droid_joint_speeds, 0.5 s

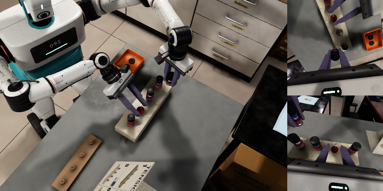R joints 109 2 -95 92 -119 73 80, 550 130 69, 70 24 -67, 32 -95 0, 46. L joints 131 28 -124 57 -54 100 117, 550 277 144, 0 0 -100, -100 -9 0, 29. Torso joints 198. Base. Camera 957 -275 1135, -36 36 -86, 63 77 6

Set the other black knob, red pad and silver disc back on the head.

[0.27, 0.04, 0.30, -0.11, 0.43, 0.26, -0.30, 0.64, -0.04, -0.23, 0.09, 0.01, 0.08, -0.05, 0.25, 1.00, 0.000, 0.000, 0.000, 0.000]
